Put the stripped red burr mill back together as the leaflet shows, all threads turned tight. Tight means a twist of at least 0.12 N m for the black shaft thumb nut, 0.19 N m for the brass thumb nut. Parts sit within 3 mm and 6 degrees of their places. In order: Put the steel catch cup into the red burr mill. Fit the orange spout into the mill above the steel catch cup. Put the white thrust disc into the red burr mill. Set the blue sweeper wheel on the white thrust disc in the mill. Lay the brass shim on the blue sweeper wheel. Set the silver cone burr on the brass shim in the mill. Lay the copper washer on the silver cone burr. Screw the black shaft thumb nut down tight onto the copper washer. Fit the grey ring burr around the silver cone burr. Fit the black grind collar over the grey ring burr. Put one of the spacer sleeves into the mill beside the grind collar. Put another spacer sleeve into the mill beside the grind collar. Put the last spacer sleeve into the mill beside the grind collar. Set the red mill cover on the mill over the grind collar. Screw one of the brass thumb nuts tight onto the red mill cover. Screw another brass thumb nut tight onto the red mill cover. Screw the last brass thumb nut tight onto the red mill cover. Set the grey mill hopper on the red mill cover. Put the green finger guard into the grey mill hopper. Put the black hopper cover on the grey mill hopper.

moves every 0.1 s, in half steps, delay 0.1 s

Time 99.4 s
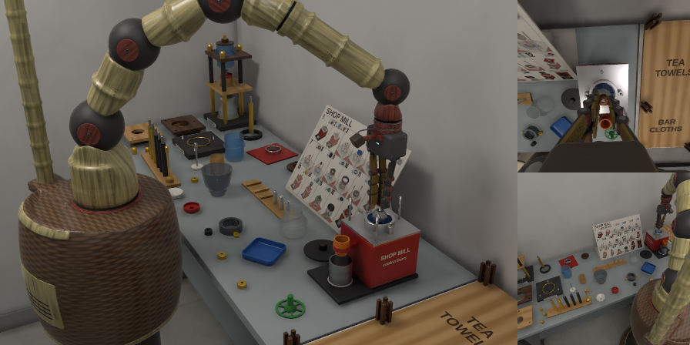C526 R572675573500600500544500410018e480556582

R496508501
R496508501
R496504501
R497500499
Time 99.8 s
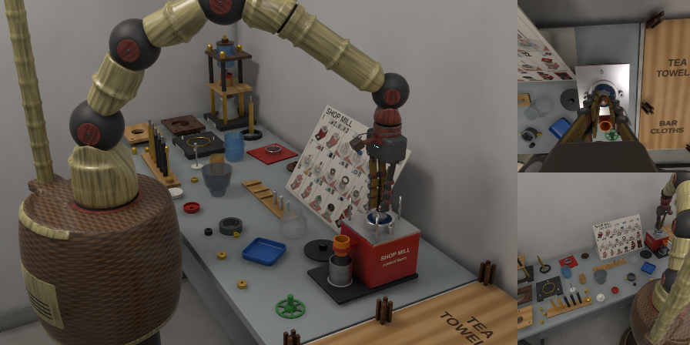C526 R572677573500600500544500410018e481557582

hold
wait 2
R497494499499500498510
R497494499499500498507
hold
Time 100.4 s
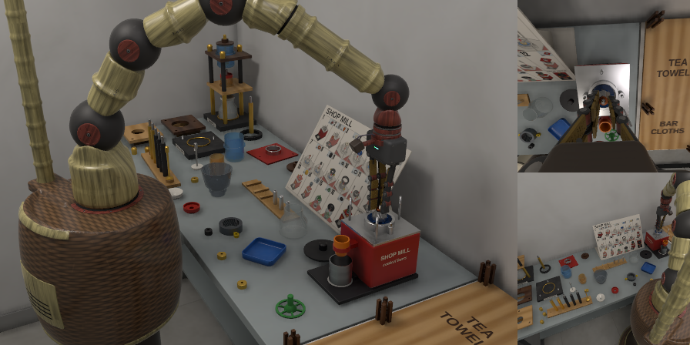C526 R572677573500600500544500410018e481557582

hold
hold
hold
hold
